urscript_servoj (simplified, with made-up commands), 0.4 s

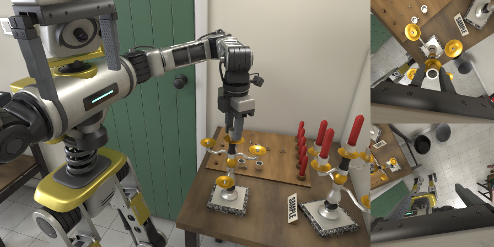R joints 165 39 -116 96 -32 110 -126, 286 -187 533, 0 0 -100, 0 -100 0, 110. L joints 99 50 -88 114 -80 96 114, 393 186 255, 0 0 -100, 76 -65 0, 34. Torso joints 449. Base. Camera 571 -433 648, -41 77 -50, 89 45 -3
right: servoj([2.8753, 0.6818, -2.0275, 1.6807, -0.5662, 1.9216, -2.1932])
right: rq_move(0)
left: servoj([1.7346, 0.8709, -1.5299, 1.9926, -1.4046, 1.6744, 1.9930])
left: rq_move(176)
set_torso([0.449])
set_base([0.000, 0.000, 0.0000])

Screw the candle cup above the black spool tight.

right: servoj([2.8762, 0.6803, -2.0266, 1.6762, -0.5651, 1.9250, -2.1941])
left: servoj([1.7283, 0.8686, -1.5228, 1.9951, -1.4075, 1.6810, 1.3007])
left: rq_move(207)
set_torso([0.448])
set_base([0.000, 0.000, 0.0001])
